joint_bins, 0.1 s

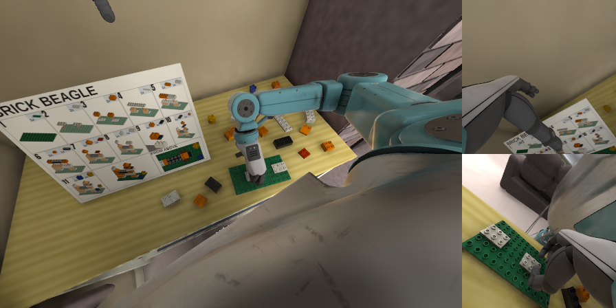R joints 65 50 -74 124 98 -93 -93, 292 -186 747, 0 0 -100, -96 28 0, 9, tips 17 29 108, 18 63 108, 7 43 73. L joints 132 5 -80 80 80 -98 73, 542 -31 1128, 0 0 -100, -100 0 0, 96, tips 15 12 123, 21 -106 124, 4 -106 125. Torso joints 186. Base. Camera 177 -34 1218, 40 -25 -88, -53 -85 0

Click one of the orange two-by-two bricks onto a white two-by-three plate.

129 128 129 129 130 127 130 76 128 128 128 128 129 128 128 128 129 128 128 128 128 128 128 128 255 128 128 128 128 128 128 128 128 128 128 128 128 128
